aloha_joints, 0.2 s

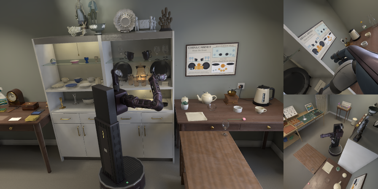R joints 105 87 -54 130 74 -60 128, 423 -247 1283, 66 74 -13, 75 -66 -2, 81, tips 12 -8 104, 17 88 105, 4 88 106, -11 88 102, -23 86 87. Torso joints 593. Base. Camera -1029 -1472 1790, 65 68 -35, 70 -71 -6
[1.837, 1.514, -0.950, 2.270, 1.298, -1.047, 2.236, 1.00, 0.012, -0.008, 0.104, 0.017, 0.088, 0.105, 0.004, 0.088, 0.106, -0.011, 0.088, 0.102, -0.023, 0.086, 0.087, 0.593, 0.000, 0.000, 0.000]

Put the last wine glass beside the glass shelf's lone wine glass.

[1.838, 1.514, -0.949, 2.272, 1.297, -1.049, 2.238, 1.00, 0.012, -0.009, 0.104, 0.017, 0.087, 0.105, 0.004, 0.087, 0.106, -0.011, 0.088, 0.102, -0.023, 0.087, 0.087, 0.593, 0.025, -0.054, -0.021]
